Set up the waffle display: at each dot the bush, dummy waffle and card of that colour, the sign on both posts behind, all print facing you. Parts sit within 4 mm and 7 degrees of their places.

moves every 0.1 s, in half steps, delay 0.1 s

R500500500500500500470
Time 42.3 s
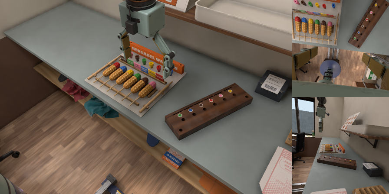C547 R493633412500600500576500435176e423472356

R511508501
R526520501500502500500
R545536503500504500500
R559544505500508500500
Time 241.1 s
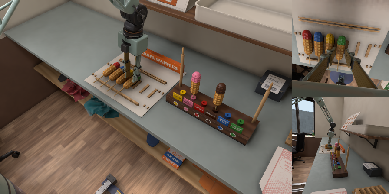C547 R469694468486599496576508436041e436519411

R499522502
R499518502
R500516500
R500510500
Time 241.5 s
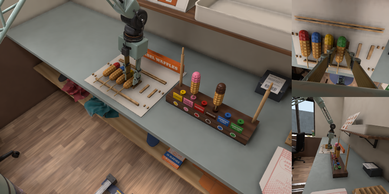C547 R469698468486599496576508436041e437522413

R500504500
hold
R500500500500502500492
R500500500
R500500500500500500500
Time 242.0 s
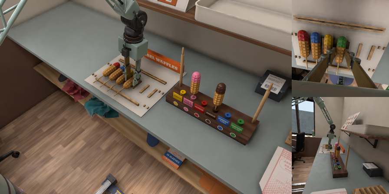C547 R469699468486599496576508435038e437522413

hold
hold
hold
R501482498
R503464497
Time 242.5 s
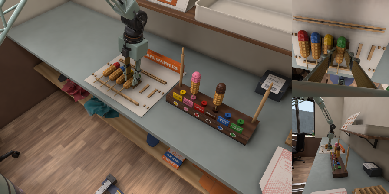C547 R469699468486599496576508435037e437521413

R506444492501500498500
R513440486502500495500
R530438463505502489500
R550446439507502485500
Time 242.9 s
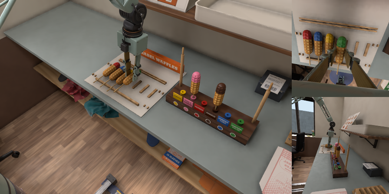C547 R471687465489599498576507435037e434511405

R561456424509500480500
R563462423511498476500
R565464424512498473500
R567462425513498471500
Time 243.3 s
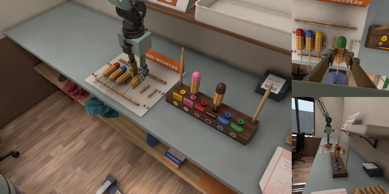C547 R484678449504600507577501436037e434497389

R570460429515498472500
R570458433516498474500
R573456437518498475500
R574454439518498475500
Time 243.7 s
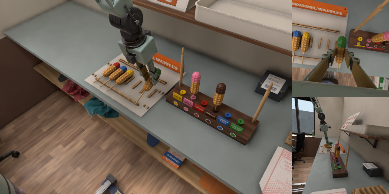C547 R498669434523595520577495437037e434487374

R576452440520498476500
R582448441523500478500
R587448439525500479500
R582452445526500477500
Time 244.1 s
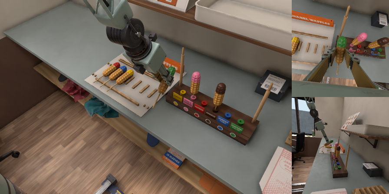C547 R512660423537587533577492436037e437482363

R581452447526500477500
R583454448525500479500
R584460450527500479500
R590464453528500478500
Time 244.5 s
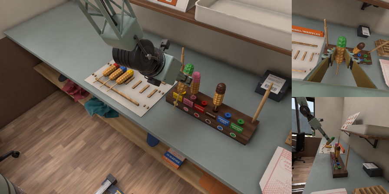C547 R532649409550571550576492435037e447482344

R594470453530500478500
R595478455531498479500
R597490456531496479500
R598504459531494479500
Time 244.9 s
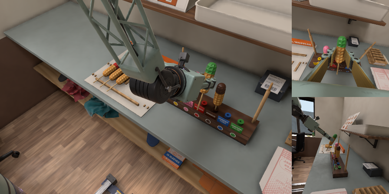C547 R551643399558551563576495435037e463491332

R598518463533494480500
R594528468532494482500
R588536470531494481500
R582546474528494482500
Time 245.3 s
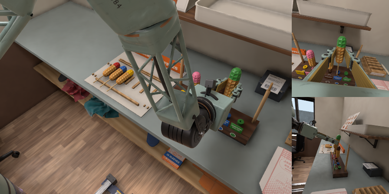C547 R571646391559529575579499439037e485513320

R569554479522494486500
R550556486515498491500
R527548493507500494500
R512540499
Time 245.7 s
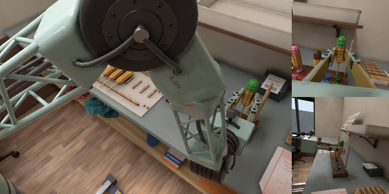C547 R584656386557513581582500443037e499535314

R504524502500502500500
R501510503
hold
hold
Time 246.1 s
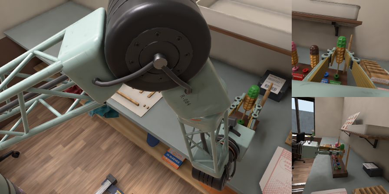C547 R585660386558512581581500442037e501538315

R499508502
R499514502
R499514502
R500510500
